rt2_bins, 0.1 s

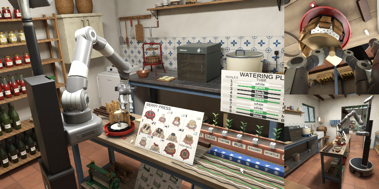R 480 281 199, -17 3 -99, -19 -98 0, 11, tips 0 -17 175, 30 95 176, 0 17 177, -30 95 176. Base. Camera -309 -1169 799, 53 79 -30, 82 -57 -8

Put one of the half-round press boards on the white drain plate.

0 128 128 124 128 130 128 255 128 128 128 128 128 128 128 128 128 128 128 128 128 128 128
